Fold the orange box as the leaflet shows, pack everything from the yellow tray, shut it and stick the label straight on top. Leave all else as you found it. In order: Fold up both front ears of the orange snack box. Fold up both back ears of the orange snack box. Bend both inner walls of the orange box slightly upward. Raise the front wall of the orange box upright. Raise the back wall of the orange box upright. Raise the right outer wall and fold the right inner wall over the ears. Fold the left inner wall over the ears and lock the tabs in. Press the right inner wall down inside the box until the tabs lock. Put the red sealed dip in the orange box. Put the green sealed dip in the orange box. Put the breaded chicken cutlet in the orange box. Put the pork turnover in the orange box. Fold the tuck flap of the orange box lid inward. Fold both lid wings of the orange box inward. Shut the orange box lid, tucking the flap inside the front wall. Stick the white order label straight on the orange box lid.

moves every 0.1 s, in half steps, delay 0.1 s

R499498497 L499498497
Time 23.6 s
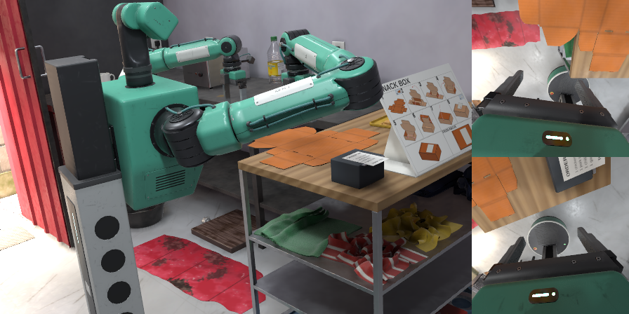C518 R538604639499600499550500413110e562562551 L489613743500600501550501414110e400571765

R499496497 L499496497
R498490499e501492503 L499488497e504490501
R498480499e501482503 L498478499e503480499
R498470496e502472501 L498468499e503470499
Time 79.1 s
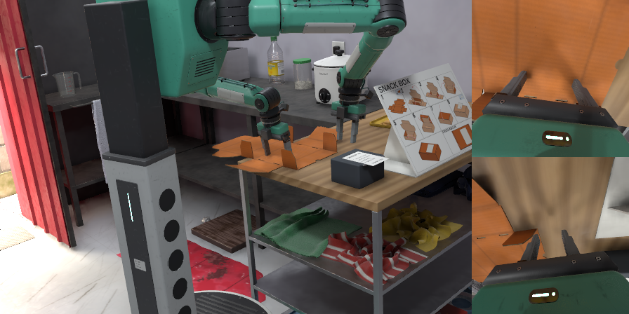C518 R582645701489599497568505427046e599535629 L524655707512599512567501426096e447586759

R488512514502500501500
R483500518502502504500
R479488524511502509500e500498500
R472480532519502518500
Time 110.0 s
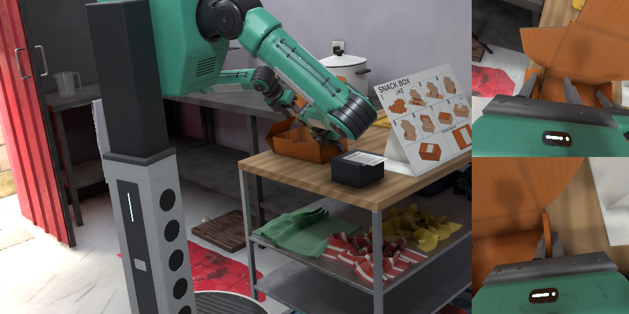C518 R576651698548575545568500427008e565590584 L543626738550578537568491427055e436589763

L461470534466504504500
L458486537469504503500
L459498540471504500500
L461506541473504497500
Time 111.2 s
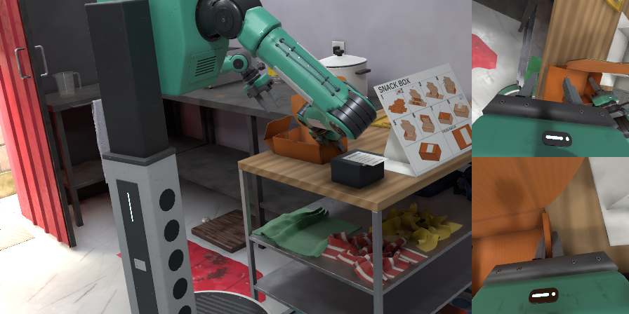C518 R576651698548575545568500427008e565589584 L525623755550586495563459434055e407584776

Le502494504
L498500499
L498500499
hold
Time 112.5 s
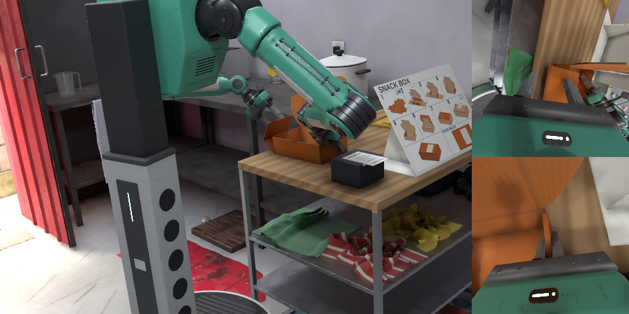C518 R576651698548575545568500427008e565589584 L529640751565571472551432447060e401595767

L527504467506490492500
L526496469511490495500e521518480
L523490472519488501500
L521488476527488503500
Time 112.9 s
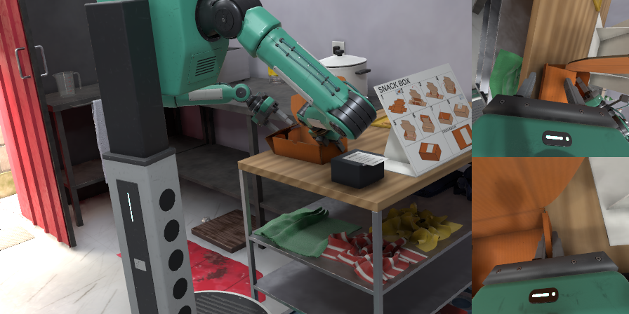C518 R576651698548575545569500427008e565589584 L536641744571567478550430448060e404600762

L520490477530488506500
L516492480533488508500
L515492481534488506500
L517494482534490503500
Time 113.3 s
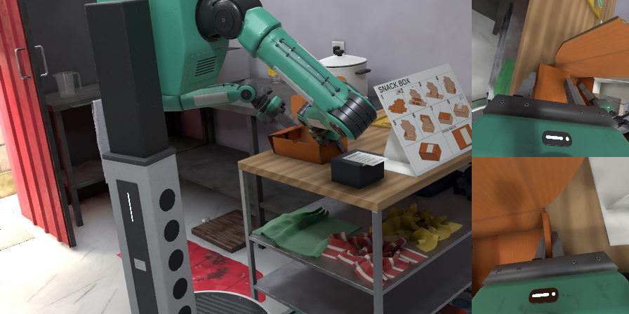C518 R576651698548575545568500427008e565589584 L540640739569572500558445440060e411604755

L517496482534492503500
L514498483533492505500
L508500488521496504500
hold
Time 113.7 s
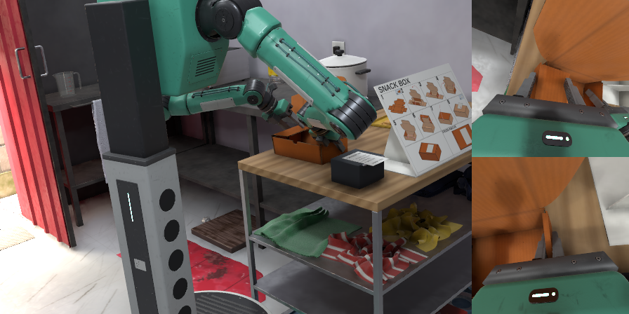C518 R576651698548575545568500427008e565589584 L544639736565572523564463432060e419608748

L497498501500500500500
hold
hold
L498506499513500506495e516494501
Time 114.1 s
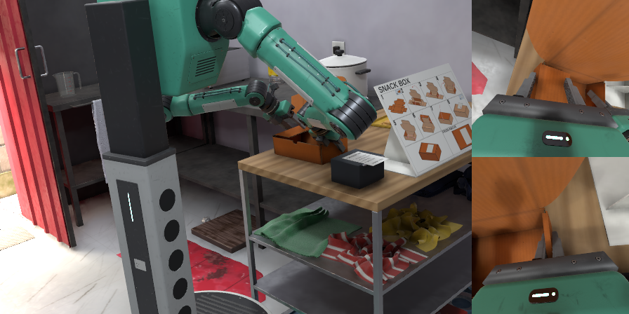C518 R576651698548575545568500427008e565589584 L545639735565572525565466432060e420608747

L498512499525498512500
L498514499529498515500
L497516498529500515500
L492524504527500518500
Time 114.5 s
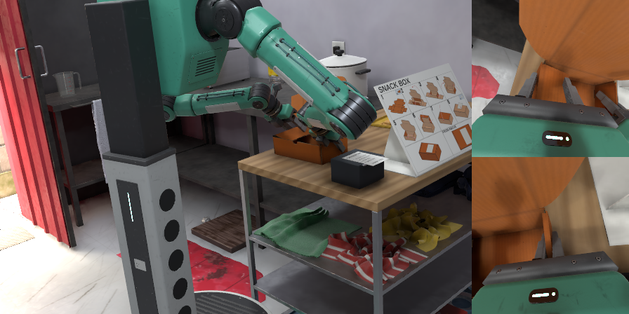C518 R576651698548575545568500427008e565589584 L545641735559572537567481429055e425607746

L488528511522500517500
L483526518512500511500
L482518517e492498512
L486510510e493496510
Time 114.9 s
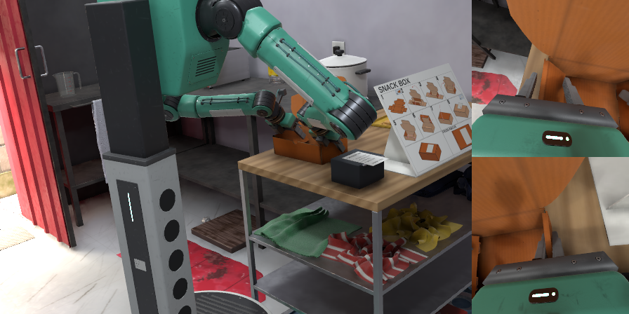C518 R576651698548576545568500427008e565590584 L543646737551572548568500427055e428607744

hold
hold
hold
L497498501500500500460
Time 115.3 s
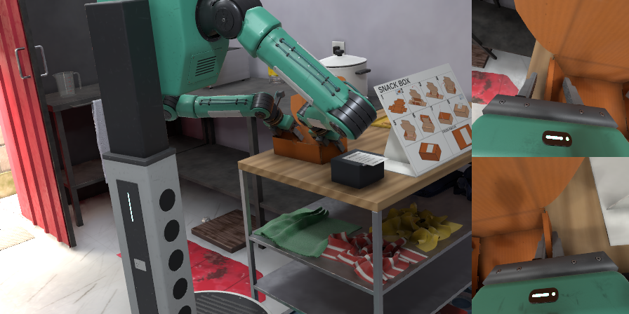C518 R576651698548576545569500427008e565589584 L541647738551572548568500427055e427606746

L497498501500500500460
L498498503500500500460
L498498503
hold
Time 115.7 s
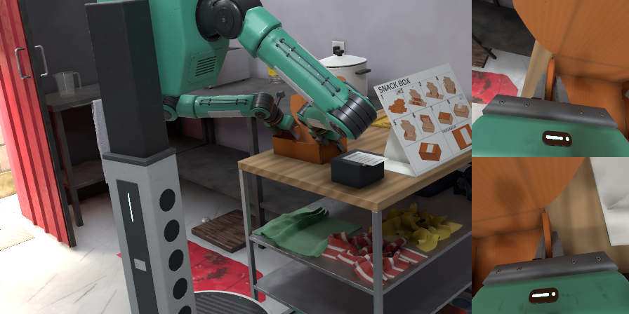C518 R576651698547576545569500427008e565589584 L542648738551572547568500427017e427607746

hold
hold
hold
hold
hold
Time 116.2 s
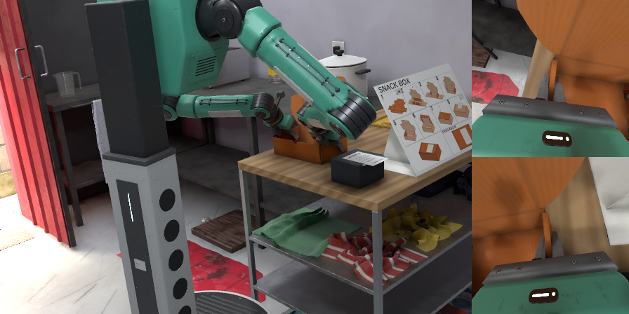C518 R576651698548576545568500427008e565590584 L541648739550572548569501427009e427606746

L498500496502500501508
L497502498507500504500
L497508501511500509500
L497516501512500511500
L497524501509500508500
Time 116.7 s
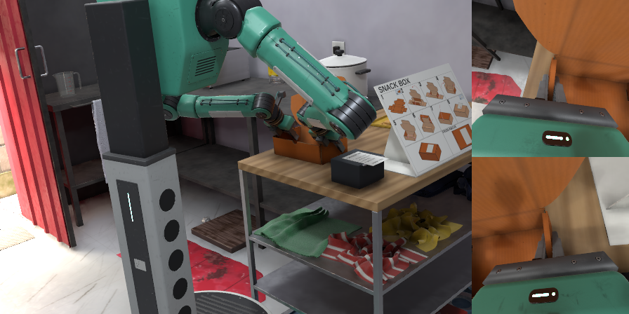C518 R576651698548576545568500427008e565589584 L541648739549571550568505427010e428606745

L494532501504500505508
L494536501
L494534501502498504508
L496534502
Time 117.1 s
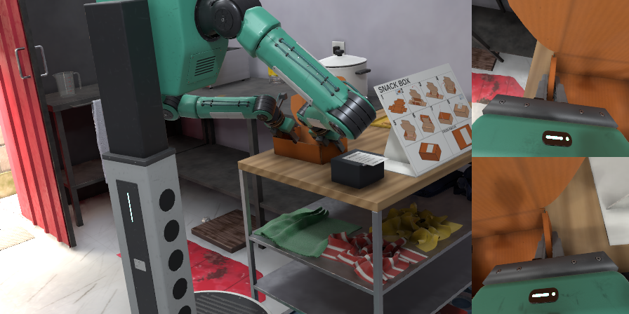C518 R576651698548576545568500427008e565589584 L541649739547572551567508427012e429606745

L496532502506498502500
hold
hold
L498528503
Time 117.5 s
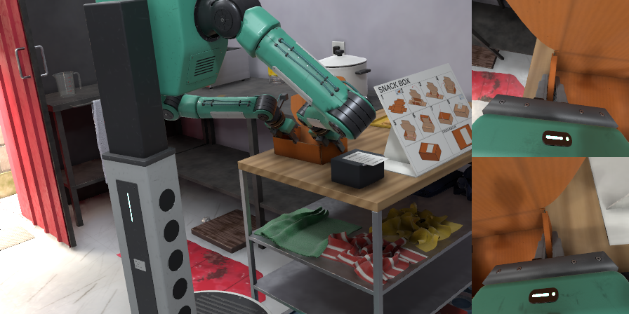C518 R576651698548576544568500427008e565589585 L541650739546574550567509426012e430606744

hold
L498532503
L498536503
L498538503
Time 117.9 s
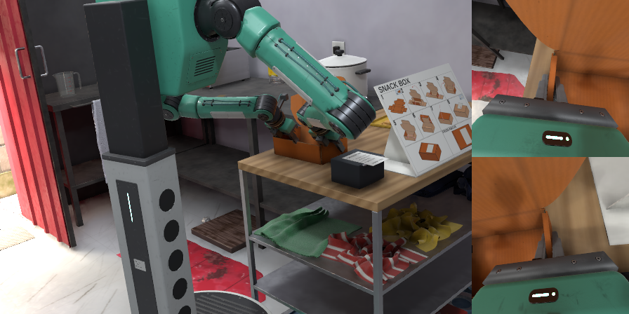C518 R576651698548576544568500427008e565589585 L541651738545574550567509426012e430606744

hold
hold
hold
hold
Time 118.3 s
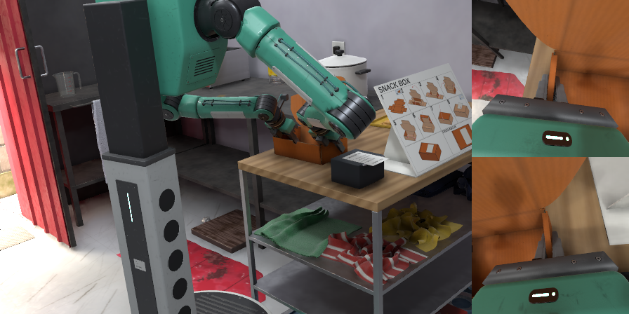C518 R576651698548576544568500427008e565589585 L541651738545574549567509426012e430606744

hold
hold
hold
R499500502502500497527 L499520504504498491490
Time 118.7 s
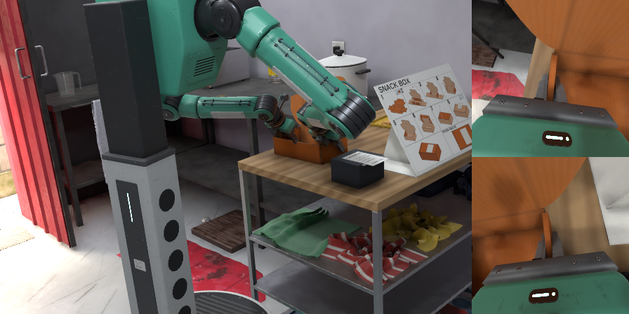C518 R576651698548576544568500427008e565589585 L541651738545575549567509426012e430606744

R499494502 L499506502498498484500e481506504
R499478502504500491500 L499498502499498483500
R498456503503500488500 L499494502503500488495
R489434495496500499500 L499494502504502491495
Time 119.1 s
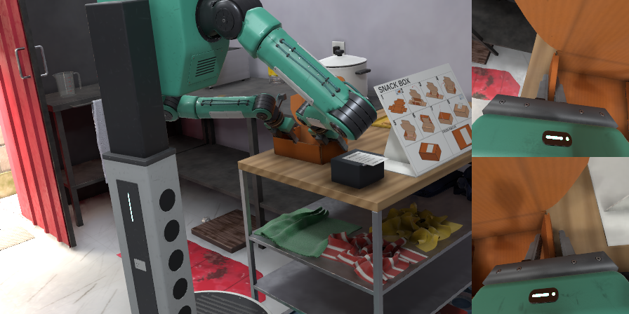C518 R576648698550574545568499427036e565590584 L541651738548574546569501427009e428607745

R482420483488498514500 L498496503504502493495
R482412476487490515500
R485412473488478511500e549420480 L502500501
R487414472488470504500e550408476 L519502493501514498500
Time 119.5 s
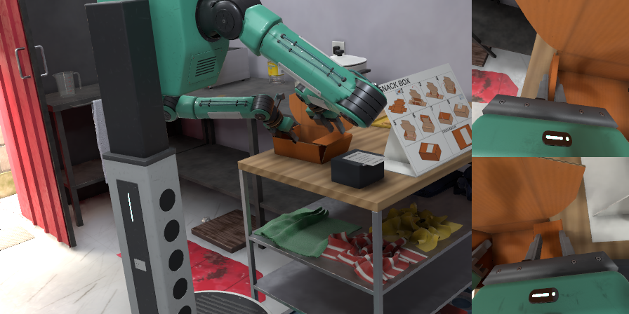C518 R573631695542580542572498431035e571582582 L541650738550573547568500427009e426607745

R489414473489466502500 L541502486502528497500
R494416477489466502500 L546502485501532496500
R499418480490466501500 L547502481501532496500
R503422485490464501500 L553502478501534496500e533476515
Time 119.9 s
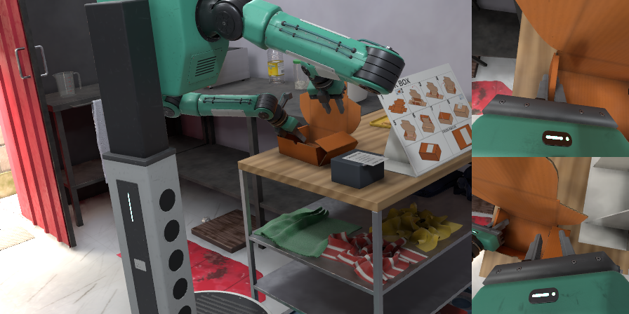C518 R572612689530585544587495451035e581561577 L549650735558573536553500415009e430604747

R504428491490464501500 L560502475501534496500e542472513
R508430496490466501500 L561504471499534497500e544472506
R511432498490466501500 L560502468498534496500e545474501
R514430497490466501500 L556502467499534494500e544472503
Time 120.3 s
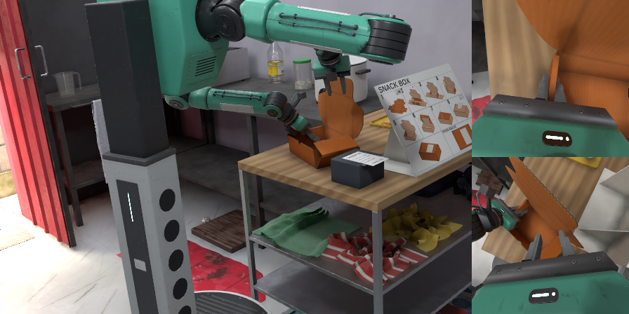C518 R574597687518588544597492477035e584543573 L562650730565573520530500405009e439598750

R513432499490466501500 L550502469499534494500
R510442499492470502500 L543504471499530494500
R508456498494478501500 L538502475499526494500
R504474498496488499500 L523502484499516494500
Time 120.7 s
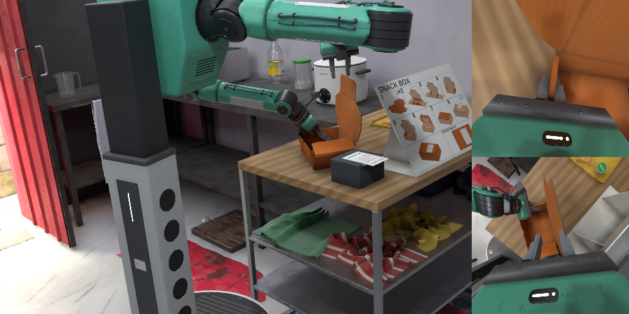C518 R577583687507591541600492501035e585536572 L573650724568573504507499400009e448591752

hold
hold
hold
hold
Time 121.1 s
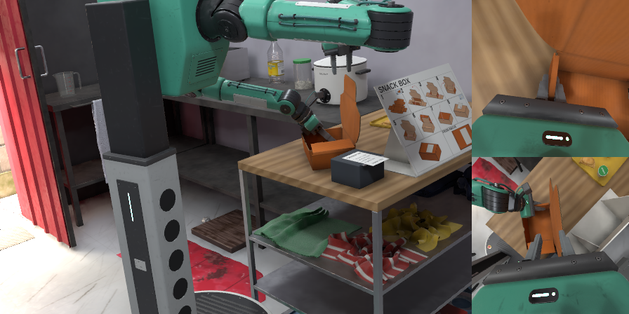C518 R577581687506591540600492504035e585536573 L575650722568573501502500400009e451589752

hold
R499500502
hold
R497500501
hold
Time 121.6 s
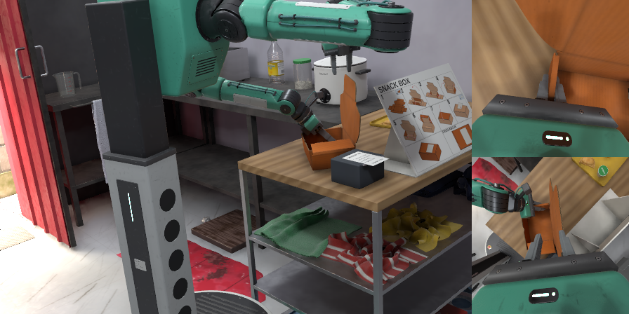C518 R577581687506591540600492504035e586536573 L575650722568573501502500400009e451589752

hold
R489508495498514503524
R481518489496530507500
R479520488494536508500
R481520489494536508500
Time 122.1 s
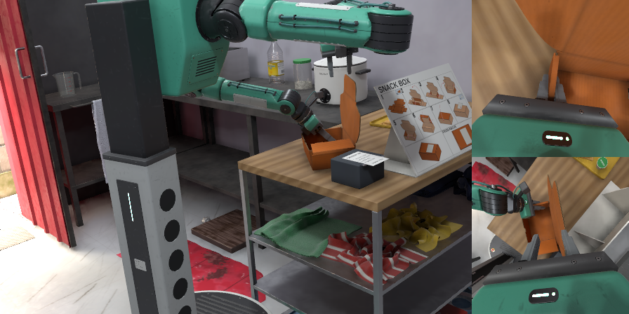C518 R576584686508592538600494493056e586538574 L575650722568573501502500400009e451589752

R482520488493536507500
R485520487493536507500
R489520488494534508500
R493520488494534508500
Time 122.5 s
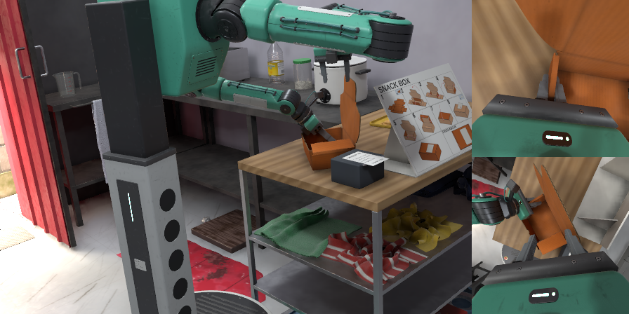C518 R572588683512595530594499466059e586543577 L575650722568573501502500400009e451589752

R493520488494536508500
R493522488493536507500
R496522488493536507500
R496520488494536508500
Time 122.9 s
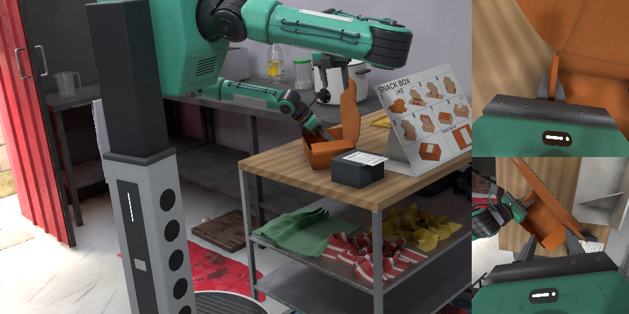C518 R571593681513597522582502443059e586548579 L575650722568573501502500400009e451589752

R497518486494534508500
R497520486493534507500
R496520488493536507500
R495520489494536508500
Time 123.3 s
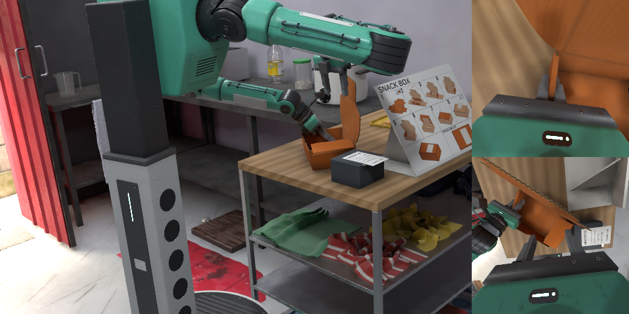C518 R571598678512598513561503421059e586553581 L575650722568573501502500400009e451589752

R496520488494534508500
R496520488494534508500
R493518488493536507500
R491518489493536507500
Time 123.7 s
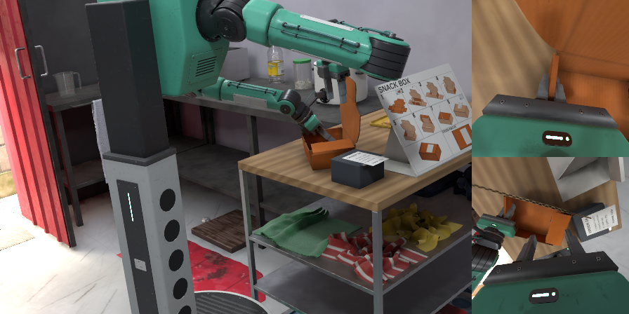C518 R571603675509599507541502409059e585555582 L575650722568573501502500400009e451589752

R491518489494536508500
R489520488494534508500
R490522486496532507500
R488528485502528504500
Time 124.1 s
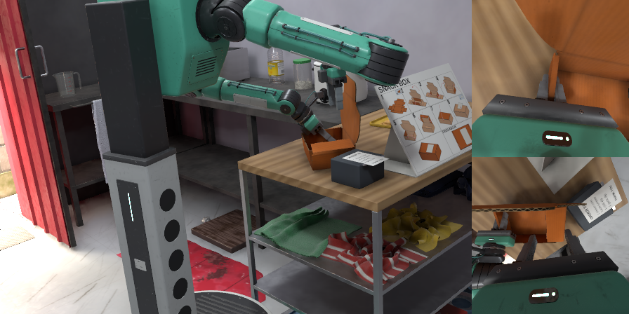C518 R569607673504600500514499401059e585558582 L575650722568573501502500400009e451589752

R487546479515518496500
R488562475526508486500
R486566474534502482500
R485564476534500482500
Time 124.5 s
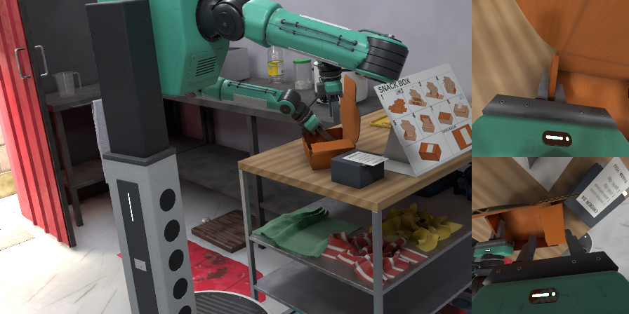C518 R567617669507599508500508400059e582553574 L575650722568573501502500400009e451589752

R486558481531500482500
R489552488530502484500
R491544492527504485500
R489538495522504486500
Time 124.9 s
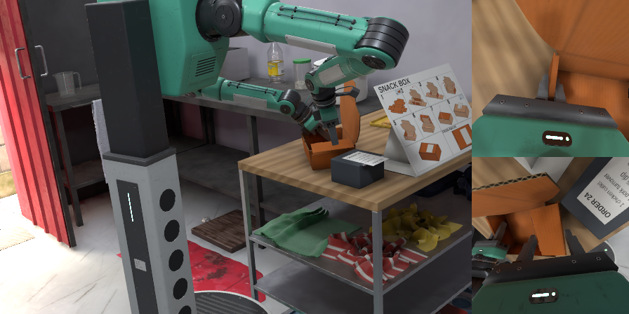C518 R565631665519593532501532405059e580543565 L575650722568573501502500400009e451589752

R491522499514502490500
hold
hold
hold
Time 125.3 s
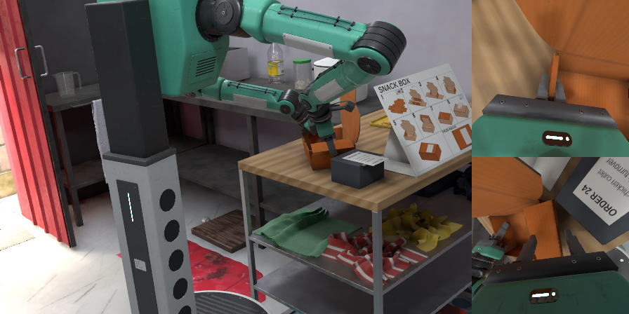C518 R564636664526587541502542409059e577546563 L575650722568573501502500400009e451589752

hold
hold
R498496499
hold
hold
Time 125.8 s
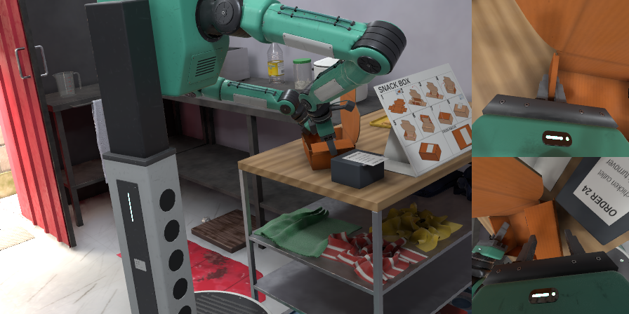C518 R564636664526587541502542409059e577546563 L575650722568573501502500400009e451589752

hold
R500512500504506491500
R504524505508510481500e481554497
R508518513507512476500e473572501
R517504521503514471500
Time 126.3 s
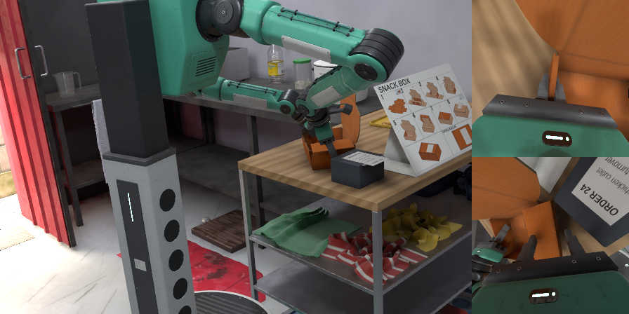C518 R564639664533584542501545411059e575551563 L575650722568573501502500400009e451589752

R522496524498516470500
R522494524493514471500
R519494522486514471500
R517496521481512475500
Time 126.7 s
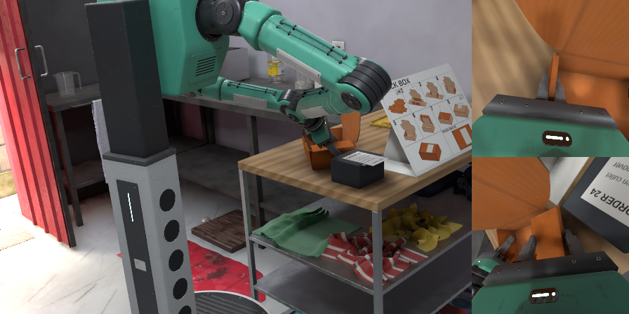C518 R569639669554575537501544410060e568569565 L575650723568573501502500400009e451589751

R512502518476508482500
R510506514471504485500
R505510511469502489500
R502512504468502490500
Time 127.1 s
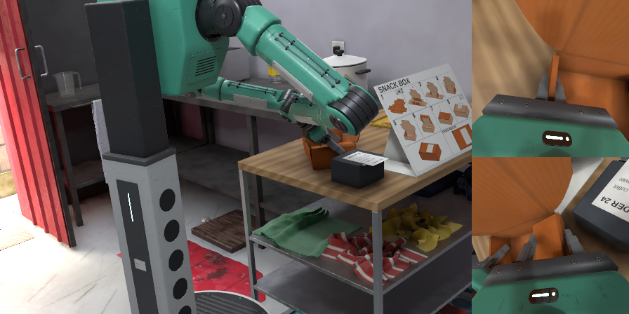C518 R572639673568571520501527404060e563585575 L575650723568573502503500400009e451589751

R500520493467502495500e499530540
R498528482469502499500
R497528479481500499500
R497524479
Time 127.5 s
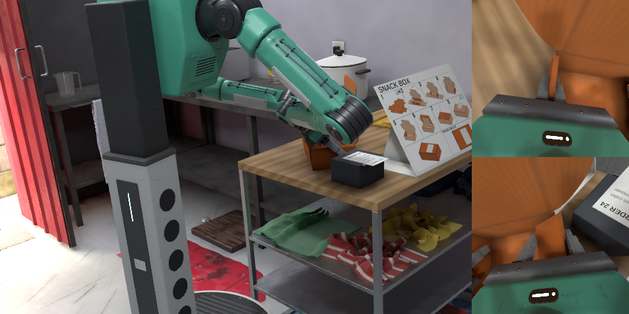C518 R573645672571570502501501400060e562592583 L575650722568573501502500400009e452589751

R498514484
hold
hold
hold
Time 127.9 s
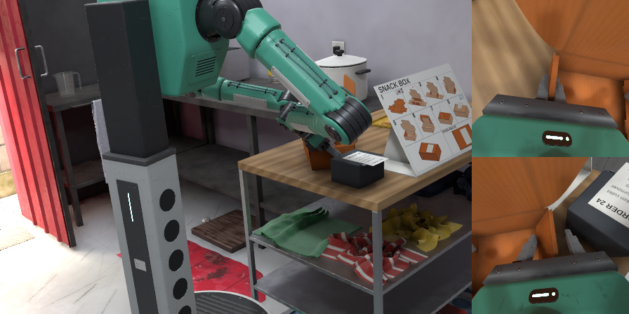C518 R573647669571570501501500400060e562592582 L575650722569573501501500400009e451589752

R499498497500500500460
R502498497500500500460
R502498497500500500460
R502498497500500500476
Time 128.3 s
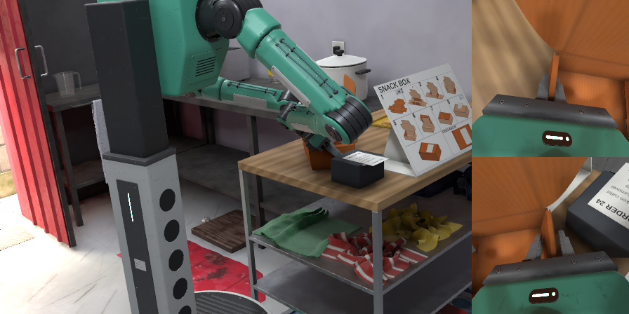C518 R573647669571570501501500400024e562591582 L575650722569573501501499400009e451589752

hold
hold
hold
hold
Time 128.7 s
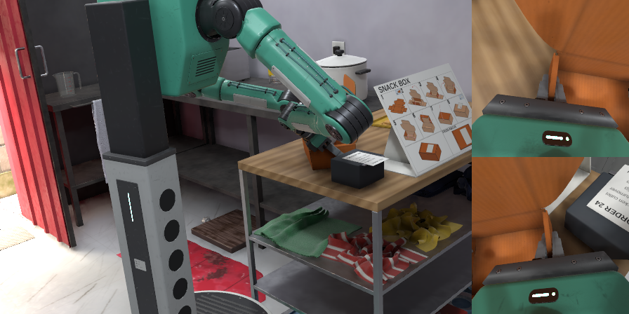C518 R574647668571570500501499400008e562591582 L575650723568573501502499400009e451589752

hold
R497500501498500499508
R497502501494500501500
R497508498487500501500
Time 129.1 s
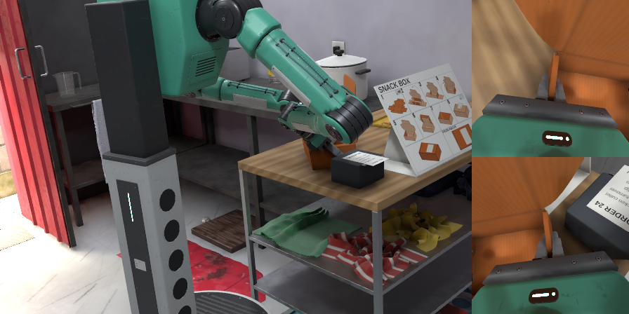C518 R574647668571570500501499400008e562591582 L575650723569573501502500400009e451589752

R497512498483500501500
R497518498486502500508
R497526498
R497532498494502498508
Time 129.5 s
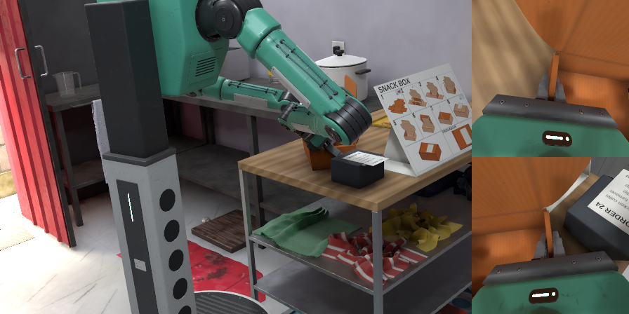C518 R574648668571571496502492400012e562592584 L575650723567574502502500400009e452588751

R496534495
R498534496495502497508
R498536496494502494500
hold
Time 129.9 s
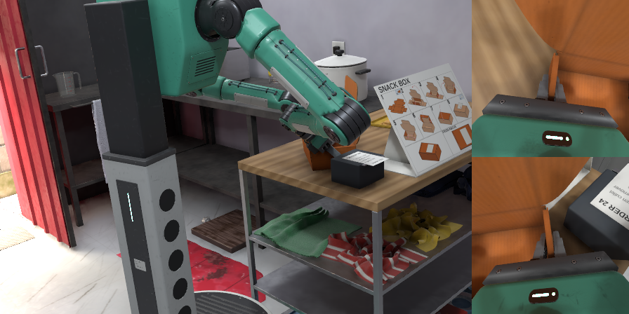C518 R573651668568573495502491400013e561593584 L574650723566575502503500400009e452588751

R501532496
hold
hold
R502534494
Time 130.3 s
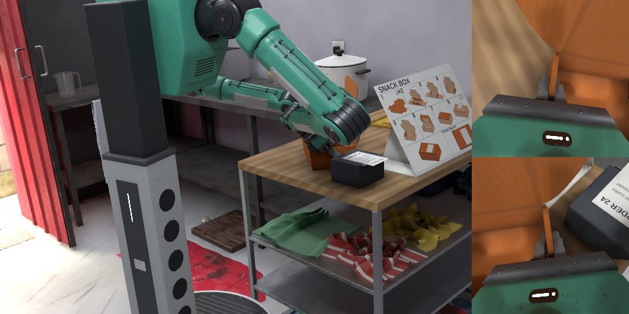C518 R573651668566575495502492400013e562593584 L574650723566575502503500400009e452588751

R502538494
R502538494
hold
hold
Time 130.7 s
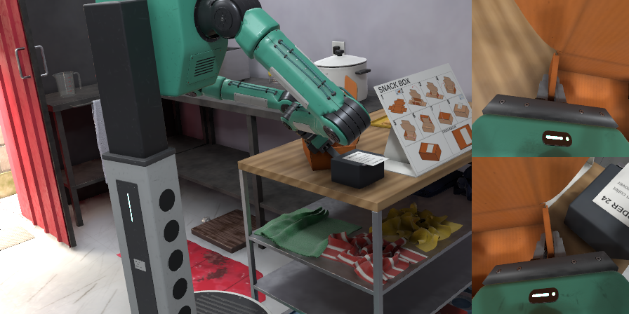C518 R573651668565576495502492400013e562593583 L574651723566575502503500400009e453588751

R503536495495502482521 L503496495498502489525
Re488518514
hold
hold
R503528492
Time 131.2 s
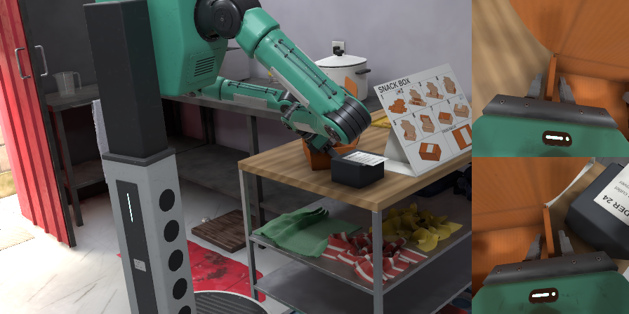C518 R573652668565576496503492400034e562592584 L575650722568573501502500400034e452589751

R503516492
R503502495496502481500 L500500500
R502486497502502482500 L500494500502502497500
R501474498506502484500 L500486500
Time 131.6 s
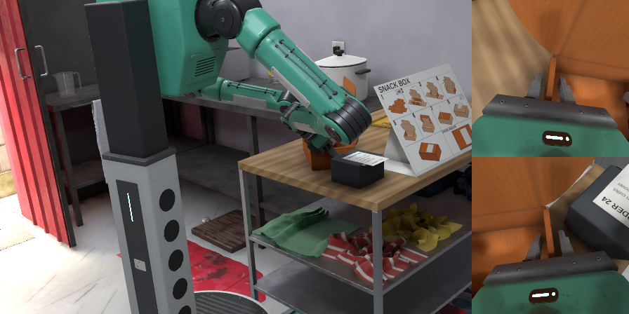C518 R573651668566575495503491400034e562592584 L575650722569572501502500400034e451589751

R500468500508502488500 L499478502504502498500
R497474501507502493500 L497478501504500498500
hold
hold
